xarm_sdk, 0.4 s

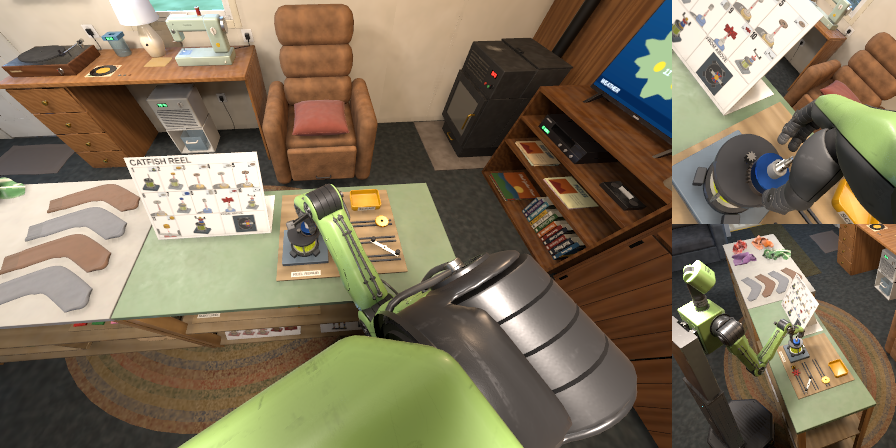R 507 -169 171, 0 1 -100, 100 -6 0, 56, tips 15 11 124, 24 83 126, 6 82 125, -10 40 66. Base. Head -31 56. Camera 111 -37 759, 48 -29 -83, -51 -86 0
arm.set_servo_cartesian([506.8, -169.2, 170.9, -179.7, -0.3, 86.4])
arm.set_gripper_position(498)
arm.move_thumb(15.0, 11.3, 124.5)
arm.move_index(23.7, 82.7, 125.7)
arm.move_middle(6.2, 82.3, 125.5)
arm.move_ring(-10.3, 40.0, 65.6)
base.move(0.0, 0.0, 0.0)
head.move(-30.9, 55.8)

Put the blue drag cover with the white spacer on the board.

arm.set_servo_cartesian([506.1, -169.1, 146.4, -179.8, -0.2, 86.4])
arm.set_gripper_position(405)
arm.move_thumb(15.0, 16.3, 124.5)
arm.move_index(23.7, 76.9, 125.7)
arm.move_middle(6.2, 77.3, 125.5)
arm.move_ring(-10.3, 40.0, 65.3)
base.move(-0.1, 0.0, 0.0)
head.move(-30.8, 55.8)
